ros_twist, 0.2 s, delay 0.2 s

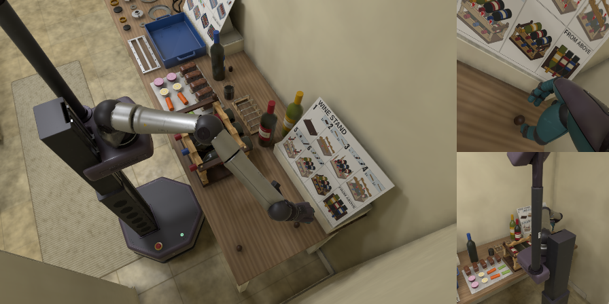R 550 -526 101, -1 1 -100, 98 -18 -1, 41, tips 15 19 124, 23 75 125, 7 75 125, -10 40 67, -21 39 60. Base. Camera 165 -731 1255, 20 44 -87, 90 -45 -2

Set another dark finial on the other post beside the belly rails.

twist: {linear: {x: 0.001, y: 0.002, z: -0.001}, angular: {x: 0.00, y: 0.00, z: 0.00}}
gripper: {position: 0.042}
thumb: {thumb_x: 0.000, thumb_y: 0.000, thumb_z: 0.000}
index: {index_x: 0.000, index_y: 0.000, index_z: 0.000}
middle: {middle_x: 0.000, middle_y: 0.000, middle_z: 0.000}
ring: {ring_x: 0.000, ring_y: 0.000, ring_z: 0.000}
little: {little_x: 0.000, little_y: 0.000, little_z: 0.000}
cmd_vel: {linear: {x: 0.000, y: 0.000}, angular: {z: 0.00}}
